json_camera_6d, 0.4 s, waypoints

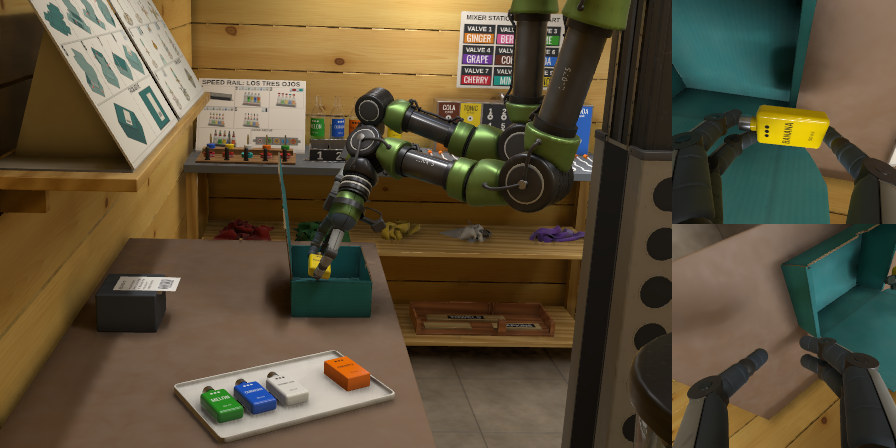R 10 -47 1964, -40 90 -16, -16 -24 -96, 35, tips 0 -27 146, 12 25 147, -12 25 147. L -33 71 1652, -44 84 31, 4 36 -93, 76, tips 0 49 145, 12 -52 147, -12 -35 147. Base. Camera 1422, 3 -96 -27
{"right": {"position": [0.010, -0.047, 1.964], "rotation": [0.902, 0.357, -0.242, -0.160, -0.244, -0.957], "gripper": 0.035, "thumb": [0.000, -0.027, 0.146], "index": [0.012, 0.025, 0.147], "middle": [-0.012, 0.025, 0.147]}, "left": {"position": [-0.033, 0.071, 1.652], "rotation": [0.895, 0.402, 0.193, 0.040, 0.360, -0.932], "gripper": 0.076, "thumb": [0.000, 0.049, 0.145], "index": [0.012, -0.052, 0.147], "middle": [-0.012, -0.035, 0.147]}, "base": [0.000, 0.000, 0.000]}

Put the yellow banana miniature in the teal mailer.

{"right": {"position": [0.010, -0.047, 1.964], "rotation": [0.902, 0.358, -0.241, -0.159, -0.244, -0.957], "gripper": 0.036, "thumb": [0.000, -0.026, 0.146], "index": [0.012, 0.025, 0.147], "middle": [-0.012, 0.026, 0.147]}, "left": {"position": [-0.052, 0.056, 1.758], "rotation": [0.898, 0.388, 0.206, 0.062, 0.353, -0.934], "gripper": 0.062, "thumb": [0.000, 0.034, 0.145], "index": [0.012, -0.042, 0.147], "middle": [-0.012, -0.023, 0.145]}, "base": [0.000, 0.000, 0.000]}
